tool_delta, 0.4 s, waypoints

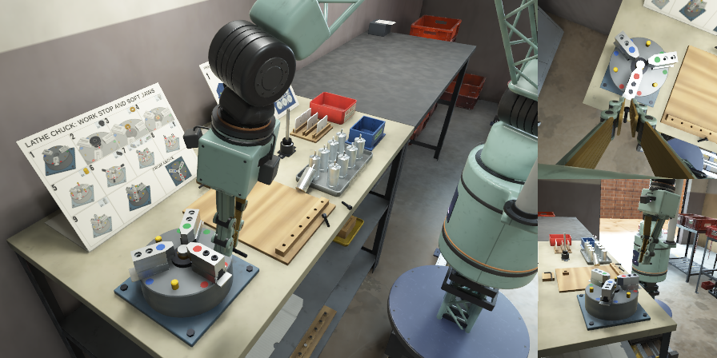R -74 500 507, -16 99 6, 35 0 94, 12. Base. Camera 701, 0 58 81, 100 -1 0

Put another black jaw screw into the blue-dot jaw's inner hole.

R552487510486532541488 B500500500
